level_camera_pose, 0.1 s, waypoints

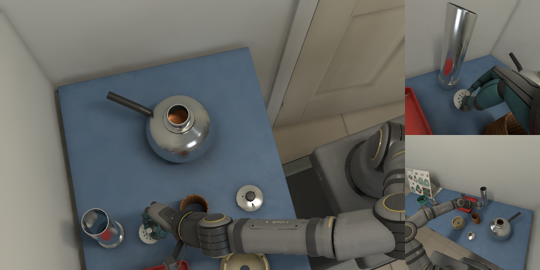R -115 1144 163, -33 91 -24, -59 0 81, 2, tips 13 29 104, 13 51 105, 6 37 55. Base. Camera 1225, -1 95 31, 100 1 0
R471786291467591476441500581002t500500500i500500500m500500500 B500500500

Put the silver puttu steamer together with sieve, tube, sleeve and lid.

R480766318468591476440500580000t501507498i501494498 B500501500
